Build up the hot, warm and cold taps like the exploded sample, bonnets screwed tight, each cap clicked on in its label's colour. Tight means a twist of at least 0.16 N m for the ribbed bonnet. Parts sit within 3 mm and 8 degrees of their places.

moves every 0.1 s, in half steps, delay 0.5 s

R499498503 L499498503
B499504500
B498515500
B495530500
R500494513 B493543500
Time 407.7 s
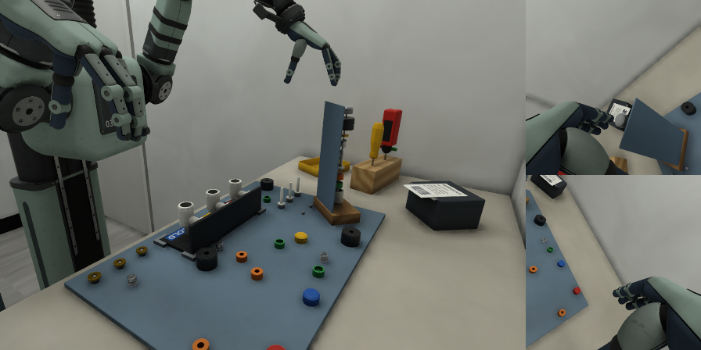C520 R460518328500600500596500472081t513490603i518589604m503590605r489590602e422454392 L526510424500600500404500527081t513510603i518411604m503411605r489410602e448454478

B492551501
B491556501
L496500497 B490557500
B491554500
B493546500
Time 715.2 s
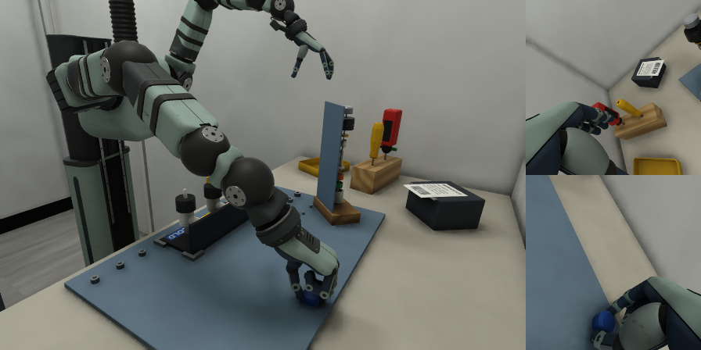C520 R521585345500600500598500480011t513523604i513556605m506536558r492533552e445506387 L535510483500600500404499527081t513510603i518411604m503411605r489410602e453453533

R426444555500504500500m500501499r500501498
R423452556501504502500
R422456555501504502500
R423458556503504501500
R424460558m500501499r500501499
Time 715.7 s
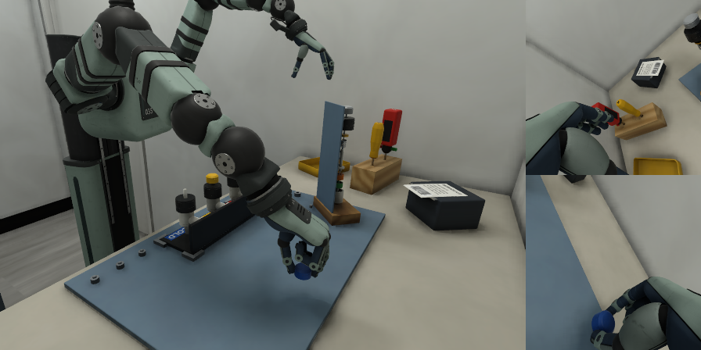C520 R516574349500600499598500479011t513523604i513556605m506536554r492533549e442491390 L535510483499600500404499527081t513510603i518411604m503411605r489410602e453453533

R422462559501504502500
R420462560
R420464560500504500500
R421470557e453460560
R429480551501502502500e479472568
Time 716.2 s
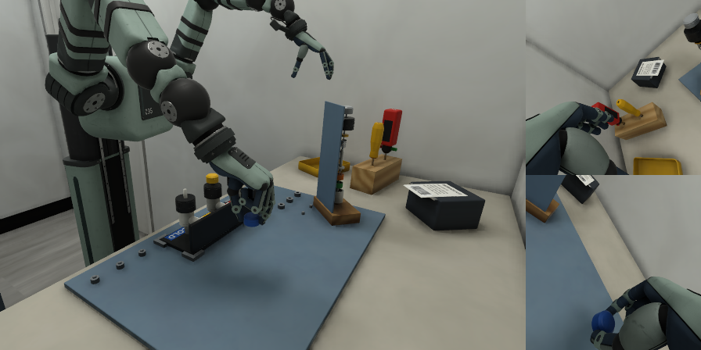C520 R496560363501600500597499475011t513523604i513556605m506537553r492534548e429466400 L535510483499600500404499527081t513510603i518411604m503411605r489410602e454453533

R445490542e499482563
R465498528e508492540
R479504517e510498522
R488504508
hold
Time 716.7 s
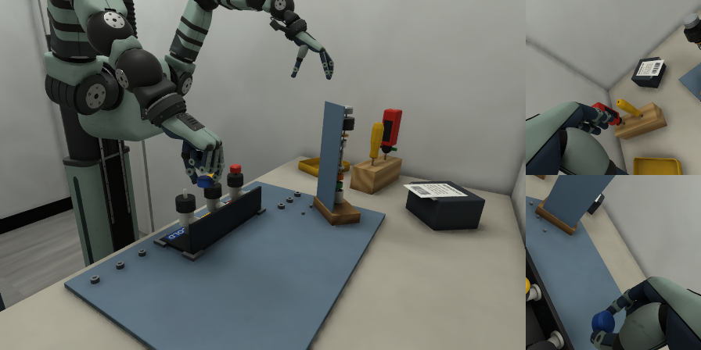C520 R472550379501600500596499472012t513523604i513556605m506538553r492535547e412450419 L535510483500600500404499527081t513510603i518411604m503411605r489410602e454453533

hold
hold
R499512503e526508499
R499528503e543514497
R499530503e542516496
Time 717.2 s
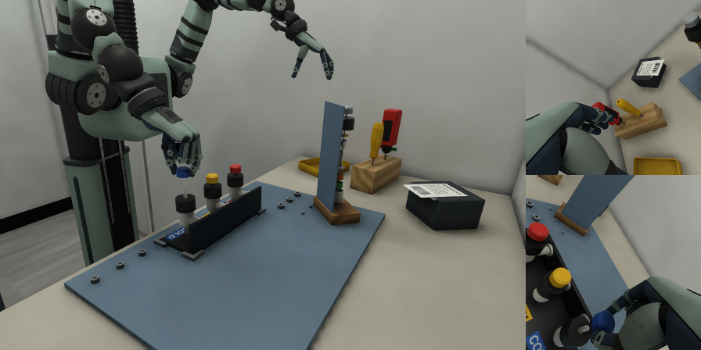C520 R465550385500600500596500472012t513523604i513556605m506538553r492535547e413449425 L535510483499600500404499527081t513510603i518411604m503411605r489410602e454453533

R499524503e534514493
R498518501e529512495
R496514502e525512497
R499510503
hold
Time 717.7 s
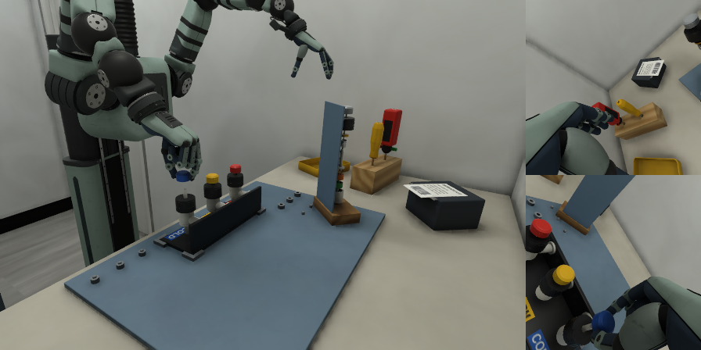C520 R465553385500600500596500472012t513523604i513556605m506538553r492535547e417451425 L535510483500600500404500527081t513510603i518411604m503411605r489410602e454453533

hold
R498500501
hold
hold
Rt501507499i501492498r500501500
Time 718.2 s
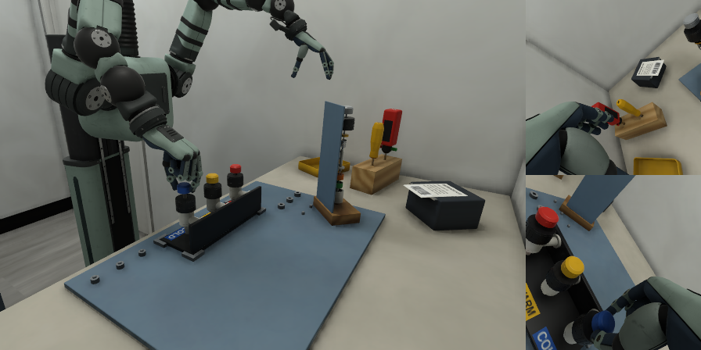C520 R465558385500600500596500472012t513523604i513556605m506538553r492535547e424454423 L535510483500600500404500527081t513510603i518411604m503411605r489410602e454453533

R499500503t500502500i500497500
Rt500499500i500501500r500499500
Rr500499500
R496500502i500501500
Rt500499500i500501500
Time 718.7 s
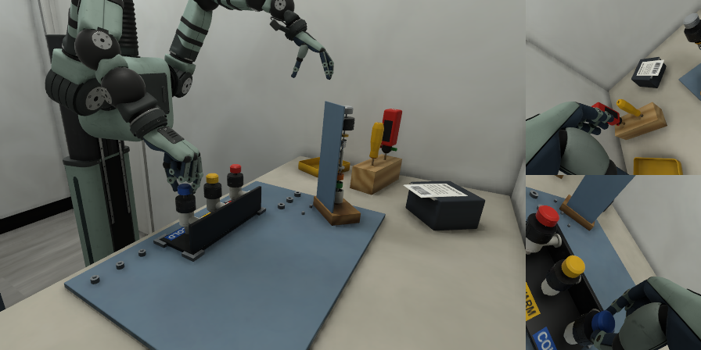C520 R465559385500600500596500472012t513523604i513556605m506538553r492535547e424454423 L535510483500600500404499527081t513510603i518411604m503411605r489410602e454453533

R498502505497500495500t500497500i500503500
R498504510498502490500t500493500i500507500m500499503r500500503
R496506511497500488500t500490500i500510500m500499506r500499504
R496508511497500488500t500488500i500511500m500498506r500499505
R496510506t500490500i500509500m500499506r500499505
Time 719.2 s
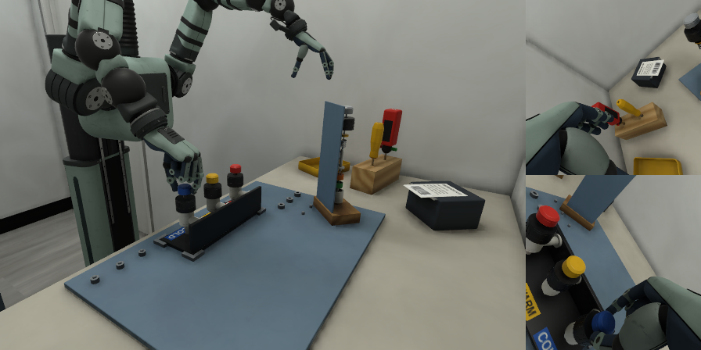C520 R465559385500600500596500472014t513521604i513557605m506538553r492535547e424454423 L535510483499600500404499527081t513510603i518411604m503411605r489410602e454453533

R497512504r500500504
R497514504m499501503r500500503
R495514503
R493512503
R493516503
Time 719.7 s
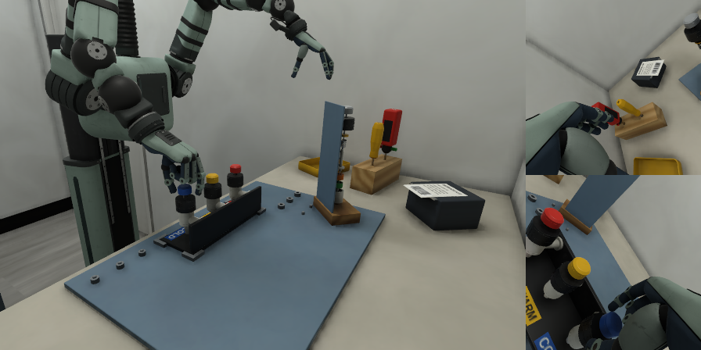C520 R465561387508600498595492471028t512511604i513568605m506537558r492534551e423454420 L535510483499600500404499527081t513510603i518411604m503411605r489410602e454453533

R493518503
R493520503m500499504
hold
hold
R496506502t500503500i500499500
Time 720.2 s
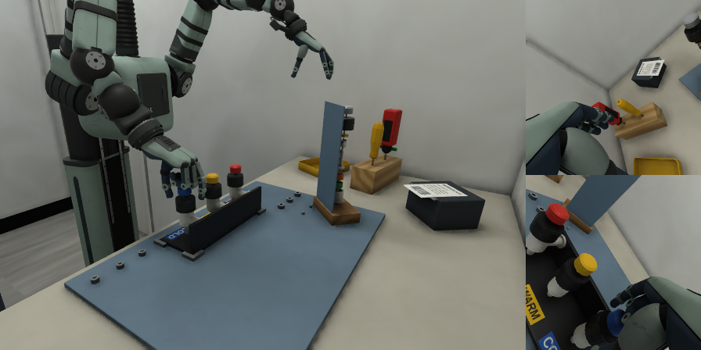C520 R465563387509600497595490471037t512505604i513573605m505537560r492534555e424456417 L535510484500600500404500527081t513510603i518411604m503411605r489410602e454453533

R498496501t500506500i500495500m500499503
R500488496503500507500t500509500i500492500
R502480490503500512500t500511500i500490500m500500501
R502478490503500512500t500511500i500489500
R501482493502500510500t500510500i500490500
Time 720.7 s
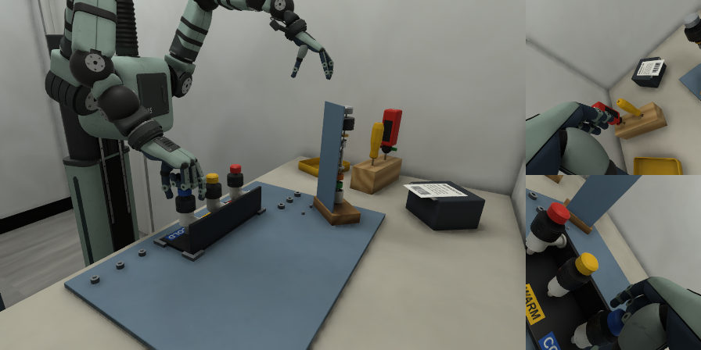C520 R465563387510599496595489471038t513505604i513573605m505537560r492534555e425456416 L535510484500600500404500527081t513510603i518411604m503411605r489410602e454453533

R500488496t500504500i500495500
Rt500502500i500496500
R498498501t500499500
Rt500500499i500497499m500500499
Rt500502500i500496499m500500498r500500499
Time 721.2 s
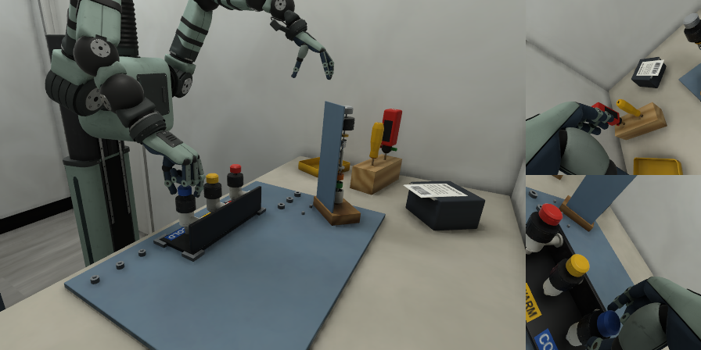C520 R465560385502600499596498471020t513517604i513562606m505536563r492534555e424454422 L535510483499600500404499527081t513510603i518411604m503411605r489410602e454453533

Rt500503500
Rr500500498
Rm500500499
R498496501
R498494501
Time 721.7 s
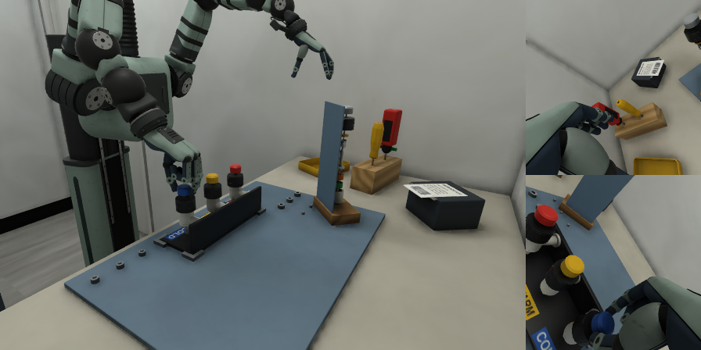C520 R465559385500600500596500471014t513520604i513556606m505536562r492534555e424454423 L535510483500600500404499527081t513510603i518411604m503411605r489410602e454453533

R498492501
R499490503
hold
hold
hold
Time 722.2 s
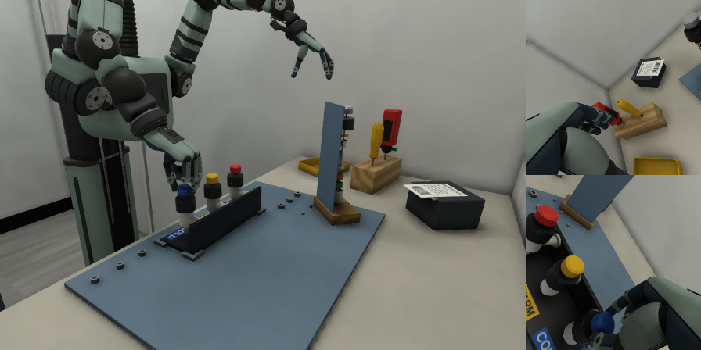C520 R465559385500600500596500471013t513520605i513556605m505536560r492534553e424454423 L535510483499600500404499527081t513510603i518411604m503411605r489410602e454453533

R496500502t500502500i500498500
Rt500501500i500499500
Rt500499500i500501500
hold
Rt500499500i500501500
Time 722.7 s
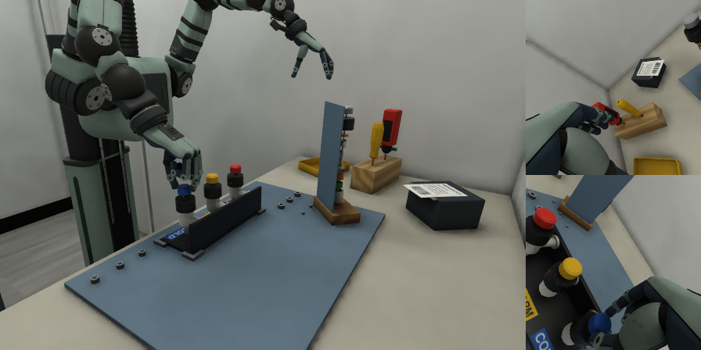C520 R465558385500600500596500471013t512520605i513556605m505536560r492534553e423453424 L535510483500600500404499527081t513510603i518411604m503411605r489410602e454453533

R499496503t500498500i500501500
R498484501t500497500i500503500
R498466501t500494500i500507500m500500501r500500501e499494531
R500444500t500492500i500510500e499492549
R504426500t501490500i500511500m500500502r500500502e485488552
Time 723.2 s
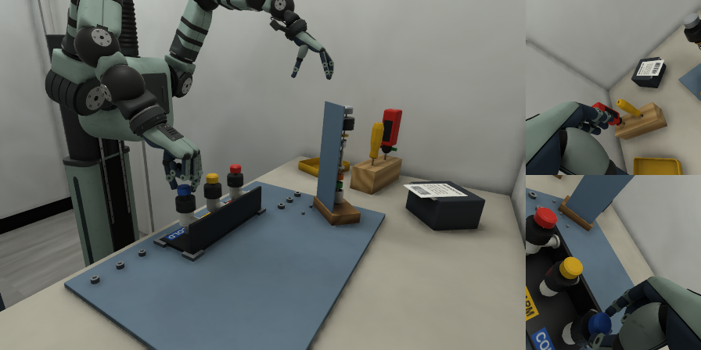C520 R465558385500600500596500471015t512519605i513557606m505536560r492534553e423453424 L535510483500600500404499527081t513510603i518411604m503411605r489410602e454453533

R507416497t501489500i500511500
R510414493t500489500i500511500
R514418491t500489500i500511500
R514426491t500490499i500510499
R514448491
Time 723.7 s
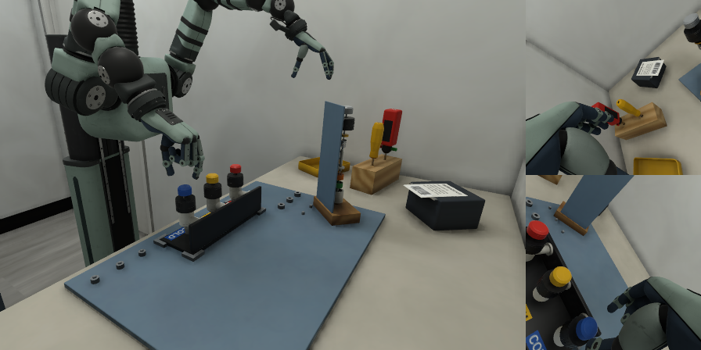C520 R466546384500600500596500471029t512511605i513567606m505536561r492534554e421451433 L535510483499600500404499527081t513510603i518411604m503411605r489410602e454453533

R511472495
R505488497t500499500
hold
hold
hold
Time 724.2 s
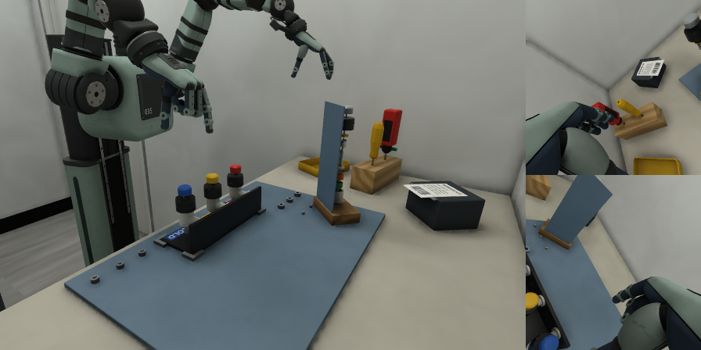C520 R469527382500600500596500471051t513496605i513583605m505536562r492534555e414448439 L535510483499600500404499527081t513510603i518411604m503411605r489410602e454453533

hold
hold
hold
hold
hold
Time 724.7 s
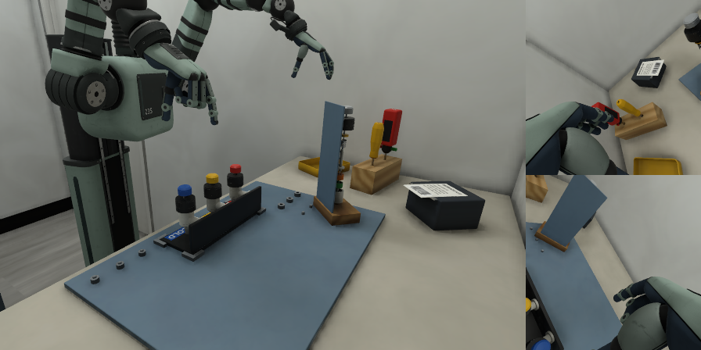C520 R471525381500600500596500471054t513494604i513584605m505536562r492534555e413448439 L535510483500600500404499527081t513510603i518411604m503411605r489410602e454453533

hold
hold
hold
hold
hold
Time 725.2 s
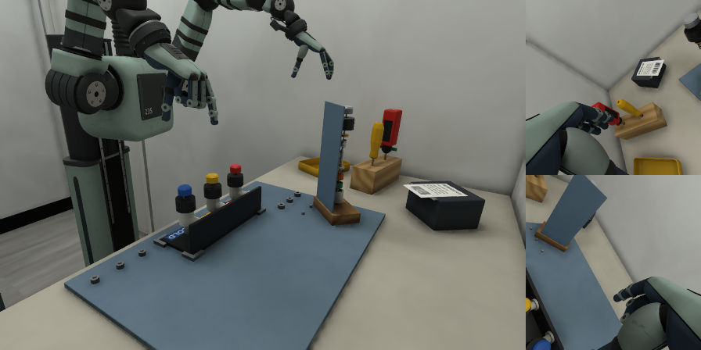C520 R471525381500600500596500471054t513494604i513584605m505536562r492534555e413448439 L535510483500600500404499527081t513510603i518411604m503411605r489410602e454453533

done
